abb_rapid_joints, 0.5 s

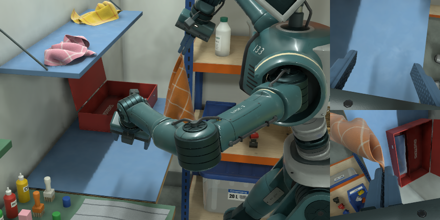R joints 132 32 -94 126 -75 96 2, 353 -115 359, 42 -18 -89, 91 1 42, 2. L joints 82 57 -92 110 -81 48 -48, 465 130 150, 18 -59 -79, -98 -1 -22, 81. Torso joints 383. Base. Camera 150 1269 799, 17 -89 -42, -98 -19 0
T_ROB_R: MoveAbsJ [131.7,32.3,-94.3,126.2,-75.5,95.8,2.3], vmax, fine, tool0;
T_ROB_R: g_MoveTo 1.8;
T_ROB_L: MoveAbsJ [81.9,57.2,-91.9,109.9,-81.1,48.1,-47.6], vmax, fine, tool0;
T_ROB_L: g_MoveTo 81.0;
Set_torso [383.4];
Set_base [0.0,0.0,0.0];

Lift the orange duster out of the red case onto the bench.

T_ROB_R: MoveAbsJ [131.7,32.3,-94.2,126.2,-75.5,95.8,2.2], vmax, fine, tool0;
T_ROB_R: g_MoveTo 0.2;
